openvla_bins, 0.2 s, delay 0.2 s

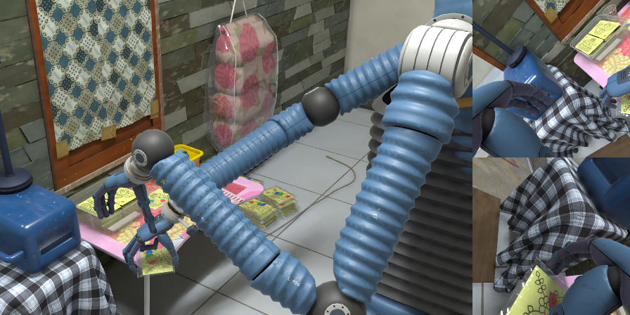R -222 293 1580, -1 89 45, -98 7 -17, 94, tips 15 -15 142, 24 95 142, 6 95 142, -9 31 70. L -244 144 1337, 0 89 45, 83 26 -50, 116, tips 15 27 139, 23 -111 142, 6 -111 142, -11 -112 137. Camera 1253, 1 -89 -45

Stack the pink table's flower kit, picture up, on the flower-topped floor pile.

128 127 127 128 128 128 177 128 128 128 127 126 128 127 127 128 128 128 126 128 128 128 128 128 128 255 128 128 128 128 128 128 128 128 128 128 128 128
